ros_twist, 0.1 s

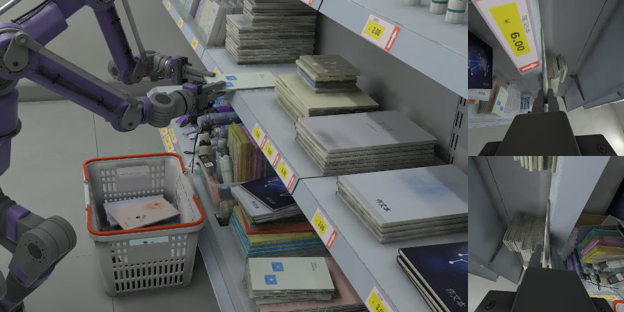R 309 653 474, 15 99 0, 1 0 -100, 18. L 230 722 473, 100 -4 1, -1 0 100, 7. Camera 1156 -722 1040, -45 78 -43, 86 51 3

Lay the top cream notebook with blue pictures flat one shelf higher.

right_twist: {linear: {x: 0.000, y: 0.000, z: 0.000}, angular: {x: 0.00, y: 0.00, z: 0.00}}
right_gripper: {position: 0.044}
left_twist: {linear: {x: 0.000, y: 0.000, z: 0.000}, angular: {x: 0.00, y: 0.00, z: 0.00}}
left_gripper: {position: 0.029}
